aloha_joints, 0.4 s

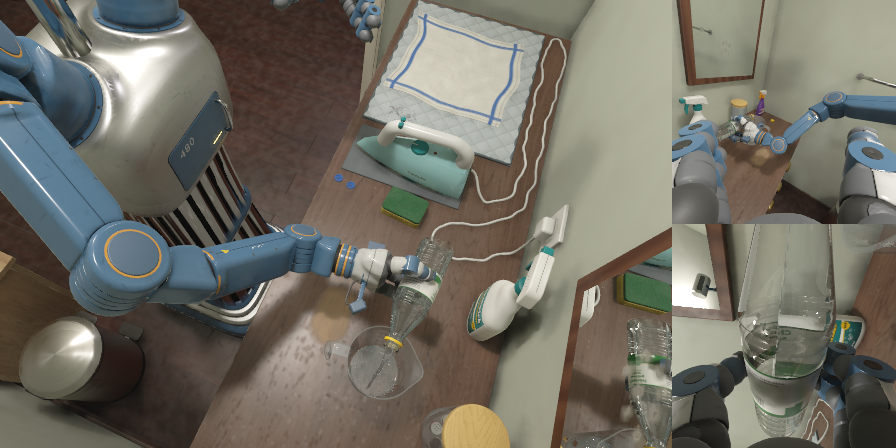R joints 36 95 35 81 142 62 -47, 678 -116 174, 99 10 -1, -1 -4 -100, 53, tips 0 -39 115, 16 36 118, -15 36 117. L joints 25 25 -8 130 74 76 -54, 397 145 439, 37 -93 -7, -88 -37 31, 115, tips 0 72 116, 15 -71 117, -15 -71 117. Torso joints 416. Camera 616 -382 880, -14 40 -90, 93 38 2
[0.428, 0.431, -0.132, 2.271, 1.299, 1.323, -0.946, 1.00, 0.000, 0.072, 0.116, 0.015, -0.071, 0.117, -0.015, -0.071, 0.117, 0.621, 1.654, 0.612, 1.411, 2.470, 1.074, -0.824, 0.46, 0.000, -0.039, 0.115, 0.016, 0.036, 0.118, -0.015, 0.036, 0.117, 0.416]

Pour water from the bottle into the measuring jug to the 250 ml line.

[0.429, 0.430, -0.132, 2.272, 1.299, 1.323, -0.947, 1.00, 0.000, 0.072, 0.116, 0.015, -0.071, 0.117, -0.015, -0.071, 0.117, 0.623, 1.653, 0.616, 1.418, 2.469, 1.077, -0.820, 0.33, 0.000, -0.031, 0.114, 0.016, 0.027, 0.116, -0.015, 0.028, 0.115, 0.416]
